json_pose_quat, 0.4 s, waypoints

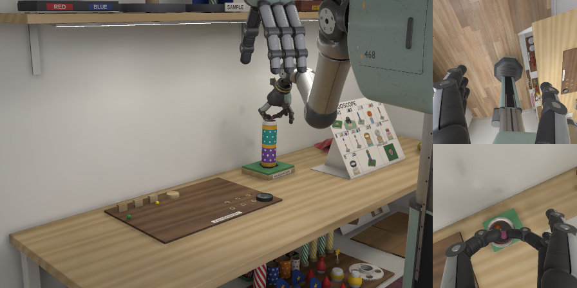R -85 -877 220, -1 -54 -84, -100 1 1, 7, tips 0 -15 128, 23 78 145, 0 10 130, -23 78 145. L 475 99 553, 0 0 -100, 0 -100 0, 126, tips 0 76 145, 23 -74 147, 0 -74 147, -23 -74 147. Base. Camera 894 872 634, -38 -89 -25, -92 39 0
{"right": {"position": [-0.085, -0.877, 0.220], "rotation": [0.202, 0.674, -0.683, 0.195], "gripper": 0.007, "thumb": [0.000, -0.015, 0.128], "index": [0.023, 0.078, 0.145], "middle": [0.000, 0.010, 0.130], "ring": [-0.023, 0.078, 0.145]}, "left": {"position": [0.475, 0.099, 0.553], "rotation": [0.001, -1.000, 0.000, 0.001], "gripper": 0.126, "thumb": [0.000, 0.076, 0.145], "index": [0.023, -0.074, 0.147], "middle": [0.000, -0.074, 0.147], "ring": [-0.023, -0.074, 0.147]}, "base": [0.000, 0.000, 0.000]}

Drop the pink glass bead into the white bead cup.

{"right": {"position": [-0.088, -0.887, 0.217], "rotation": [0.203, 0.674, -0.683, 0.196], "gripper": 0.000, "thumb": [0.000, -0.012, 0.127], "middle": [0.000, 0.005, 0.128]}}
